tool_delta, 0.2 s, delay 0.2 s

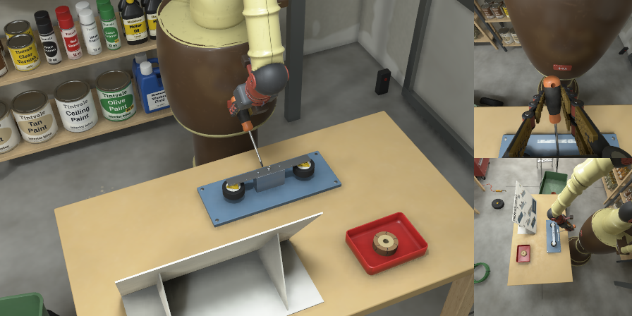R -26 1002 1211, -24 79 57, 92 0 38, 32. Base. Camera 1166, -3 70 72, 100 4 0

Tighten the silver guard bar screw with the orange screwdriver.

R469512504499499501494 B500500500
